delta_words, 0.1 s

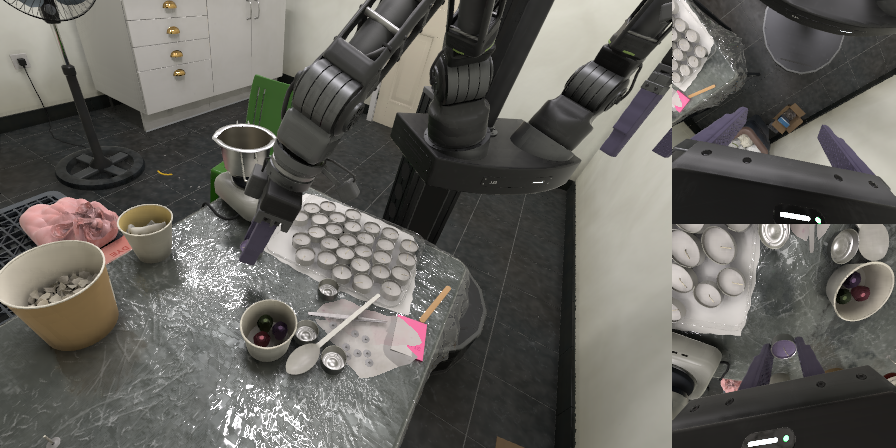R -76 383 377, -34 94 -3, 4 -1 -100, 36. L 520 173 484, 0 100 0, 97 0 24, 110. Camera 460, 10 64 76, 99 -15 0

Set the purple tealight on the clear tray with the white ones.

R right 17 down 8 away 44 tipaway 1 cw 9 close 6 L right 0 tipaway 0
